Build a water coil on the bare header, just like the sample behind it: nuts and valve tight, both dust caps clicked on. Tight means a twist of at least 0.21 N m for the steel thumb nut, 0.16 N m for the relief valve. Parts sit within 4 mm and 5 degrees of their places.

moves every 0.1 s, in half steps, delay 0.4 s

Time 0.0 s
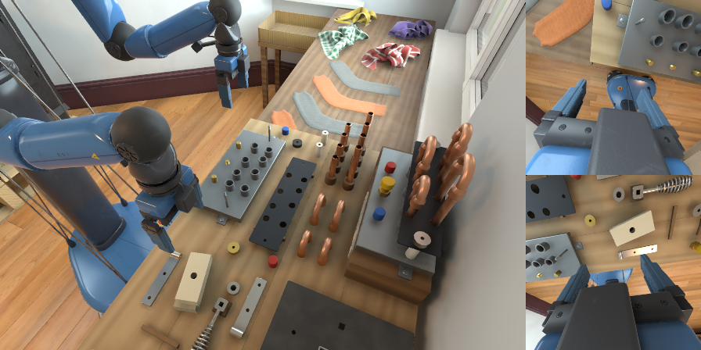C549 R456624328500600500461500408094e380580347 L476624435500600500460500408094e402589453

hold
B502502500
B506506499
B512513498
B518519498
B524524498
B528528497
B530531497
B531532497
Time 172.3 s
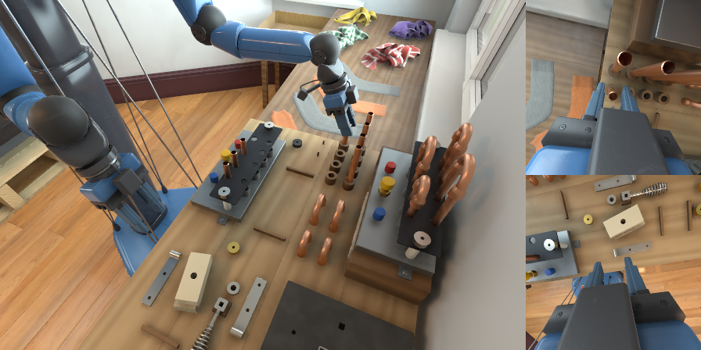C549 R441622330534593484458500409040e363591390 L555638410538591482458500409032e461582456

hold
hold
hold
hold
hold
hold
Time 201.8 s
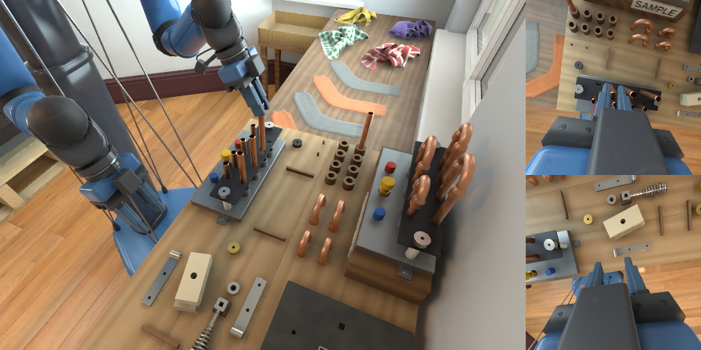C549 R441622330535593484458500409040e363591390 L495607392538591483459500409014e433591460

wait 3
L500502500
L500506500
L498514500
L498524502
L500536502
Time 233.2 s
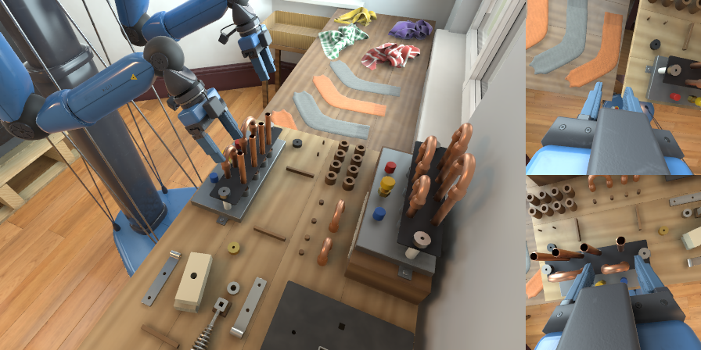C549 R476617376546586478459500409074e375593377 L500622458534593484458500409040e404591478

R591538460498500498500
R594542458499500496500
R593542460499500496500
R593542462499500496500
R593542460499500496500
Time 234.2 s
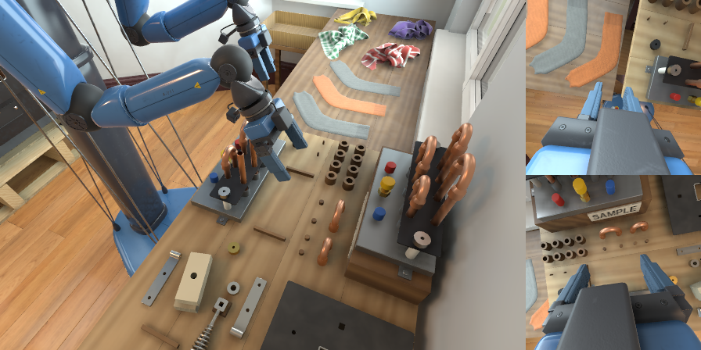C549 R517619359550583476458499409093e412586376 L500622458534593484458500409040e404591478

R541556484
R517550495
R502530498500500498500
hold
hold
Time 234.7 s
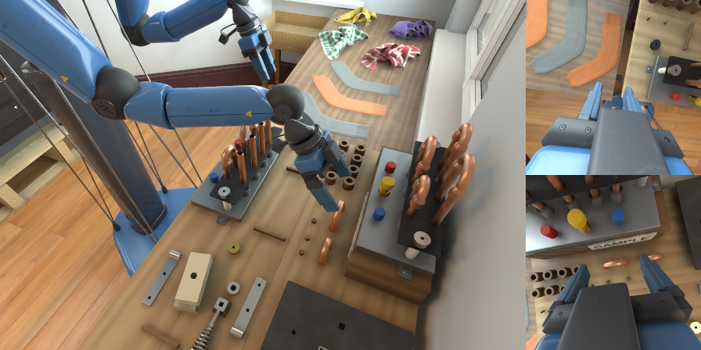C549 R538632350552582475458499409093e428577373 L500622458534593484458500409040e404591478

hold
R502520500 L500500500
R502538500
R502548502
R500552502
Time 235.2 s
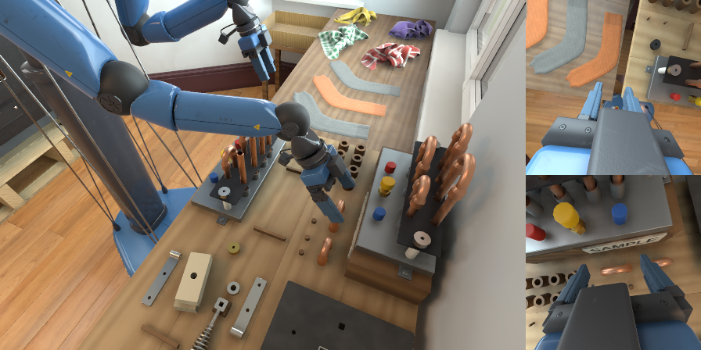C549 R540638349553581476458500409093e431575372 L500622458534593484458500409040e404591478

R498548500
R500536500
R500518500
hold
hold
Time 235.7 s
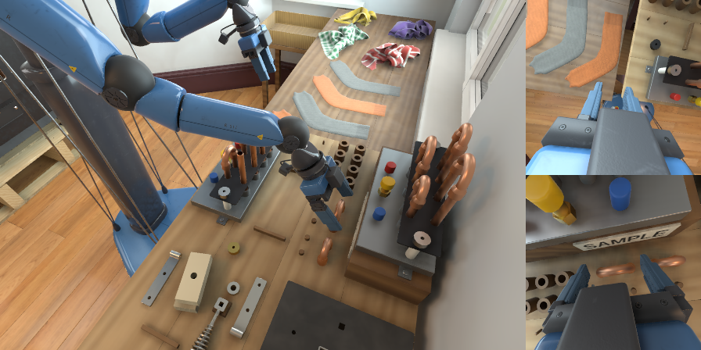C549 R541648350553581475458500409093e435572372 L500622458534593484458500409040e404591478

R500498500500500500460
R500500500500500500460
R500500500498500500460
hold
R498498500500500500460
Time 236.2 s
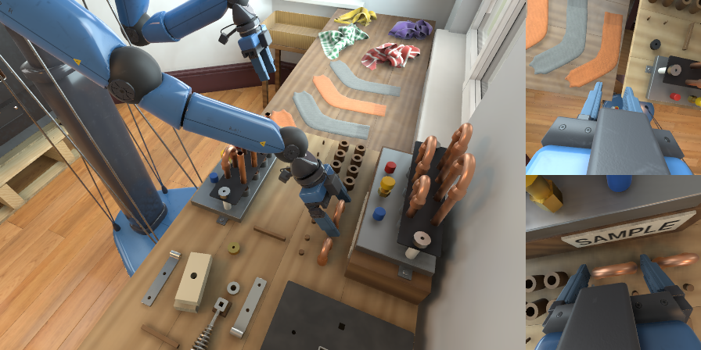C549 R541653350553581476458500409093e439568371 L500622458534593484458500409040e404591478

R498500500500500500490
R500500500500500500490
R500498500500500500490
hold
hold
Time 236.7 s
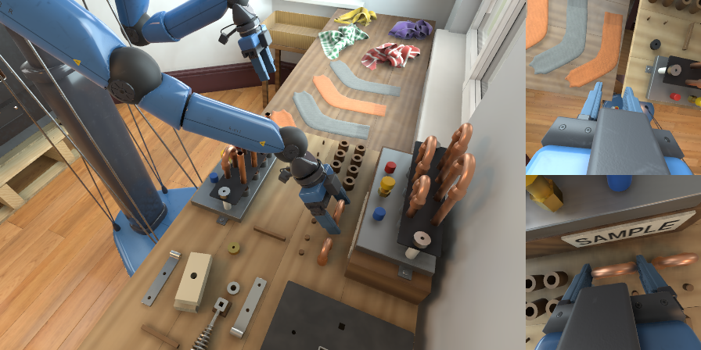C549 R540653350553581475458500409081e439569371 L500622458534593484458500409040e404591478

hold
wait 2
R502492500
R502486500
R500484500
R500482500
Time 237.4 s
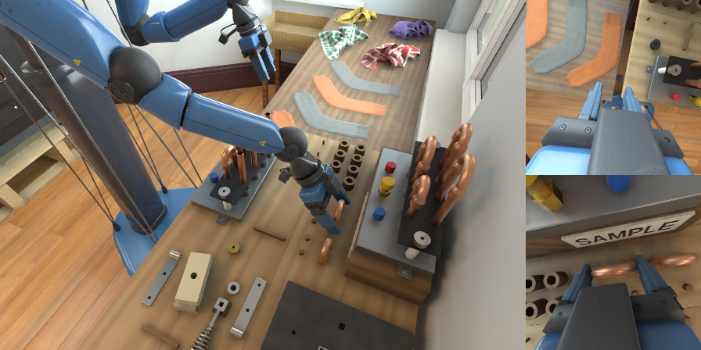C549 R541653349553581475458500409081e439569371 L500622458534593484458500409040e404591478

R500480500
R500472500
R500450500
R495426503
R478412511
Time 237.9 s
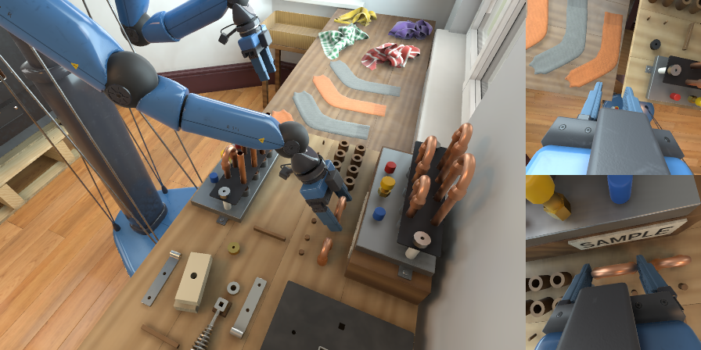C549 R541650350553581475458500409081e437571372 L500622458534593484458500409040e404591478

R458410520
R437420528
R421434536
R413450541
R410458543
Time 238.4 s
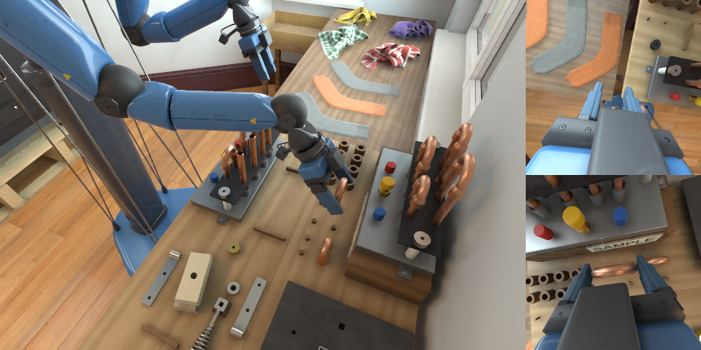C549 R538632351554581475458500409081e429577373 L500622457534593484458500409040e404591478

R408462542
R406464542
R408466542
R413468541
R426478535
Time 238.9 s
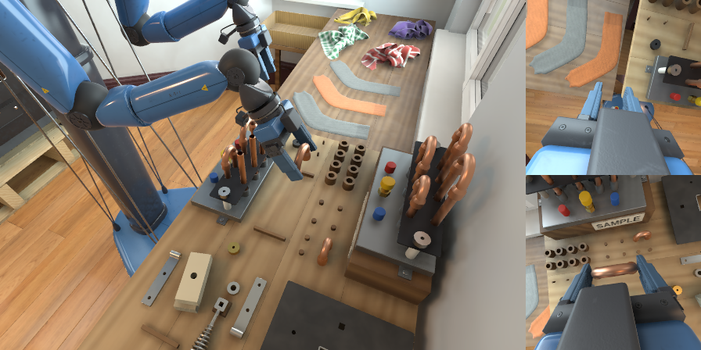C549 R515616361554581475459500409081e408588377 L500622458534593484458500409040e404591478

R439488529
R460504520
R478518511
R491516505
R498508502
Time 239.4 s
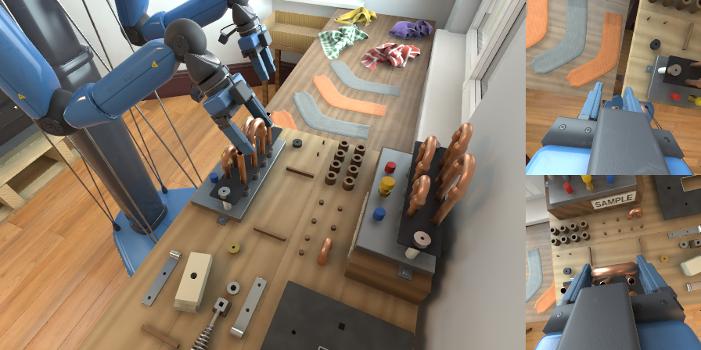C549 R492607372554581475458500409081e389592379 L500622458534593484458500409040e404591478

R500504500
R500502500
hold
hold
hold
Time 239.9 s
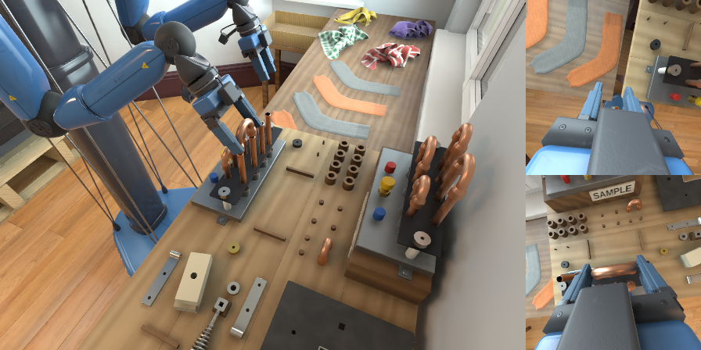C549 R488610374553581475458499409081e383593379 L500622458534593484458500409040e404591478

R500502500
R500504500
R500510500
R500518500
R500522500
R500520500
R500512500
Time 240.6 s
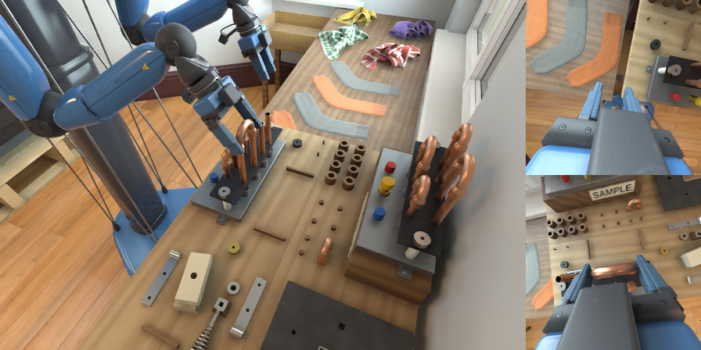C549 R488611374553581475458499409081e383593379 L500622458534593484458500409040e404591478

hold
hold
hold
R500502500500500500514
hold
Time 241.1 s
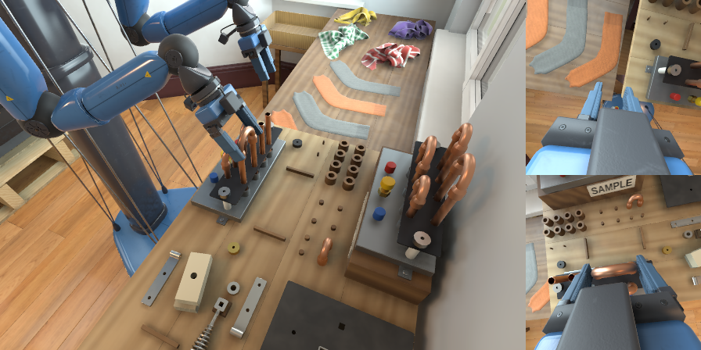C549 R488616374554581475458500409081e381593378 L500622458534593484458500409040e404591478

hold
hold
hold
hold
hold
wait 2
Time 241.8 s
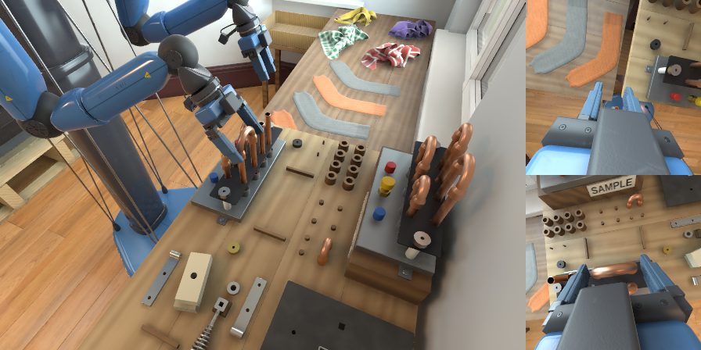C549 R488616374554581475458500409094e381593378 L500622458534593484458500409040e404591478

R500472500
R500440500500500502480
R500416500
R500406498502500502500
R510416489
R522440477501500504500
R539480456
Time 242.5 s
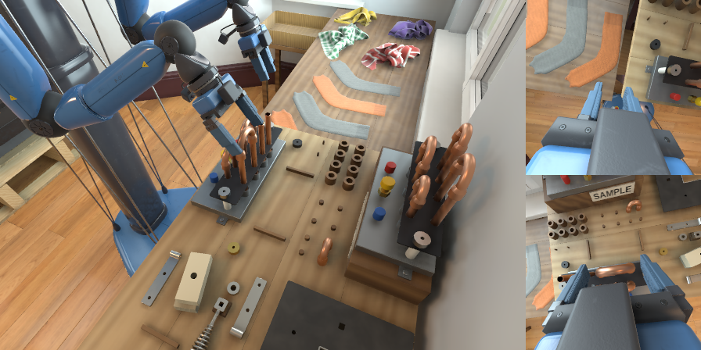C549 R488607374553581475458499409094e383593379 L500622458534593484458500409040e404591478

R554516438
R562536429502502502500
R564542427
R566542425500500502500
R566542425500500502500
